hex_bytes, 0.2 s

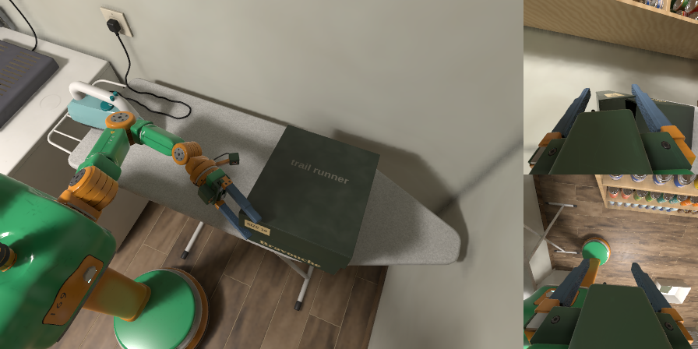R -262 554 -140, 0 100 0, -40 0 -92, 80. L -41 688 245, 66 13 -74, -28 96 -8, 78. Camera 1722, -2 88 47, 100 2 0

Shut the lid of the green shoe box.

8008008008008008000007FD80D7FB80D80081706B
